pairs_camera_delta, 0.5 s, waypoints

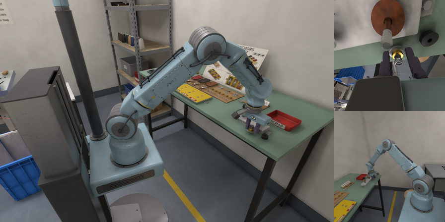R 384 74 841, 3 86 51, 54 42 -73, 33. Base. Camera 1386, -3 -86 -52

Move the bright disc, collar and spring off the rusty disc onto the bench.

position x=+1 y=+11 z=+7 rotation rx=-0.1 ry=+0.1 rz=-0.1 grip=+15 | base forward=+0 left=+0 turn_left=+0.0
